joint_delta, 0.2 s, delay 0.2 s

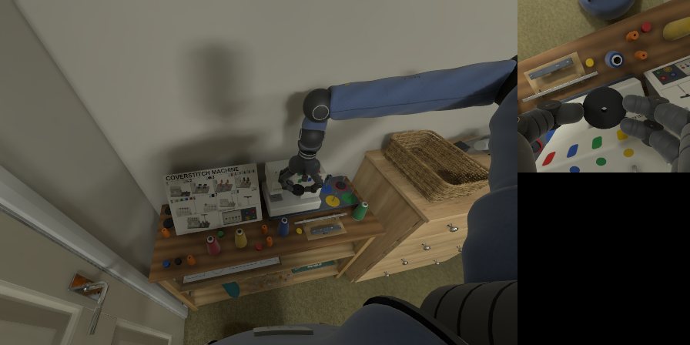R joints 102 54 -112 126 -75 -1 96, 597 -291 268, 0 2 -100, 43 90 2, 43, tips 0 -35 159, 15 31 160, -15 31 160. Torso joints 823. Base. Camera 135 -26 881, 69 -15 -71, -22 -98 0

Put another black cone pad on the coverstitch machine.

R530579502416463536410485t500505498i500495498m500495498 B500500500
